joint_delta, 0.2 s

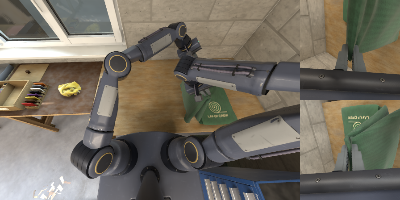R joints -4 7 22 124 -55 91 48, 314 -291 1136, -1 -67 -74, 0 74 -67, 6. L joints -25 73 45 40 -29 61 -133, 541 -294 1138, 0 -67 -74, 0 74 -67, 7. Torso joints 589. Base. Head -2 61. Camera 38 -4 1584, 48 -2 -88, -4 -100 0

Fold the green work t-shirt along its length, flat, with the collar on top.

R502517495514491482524499 L512504498523498479497498 B500500500 E500500
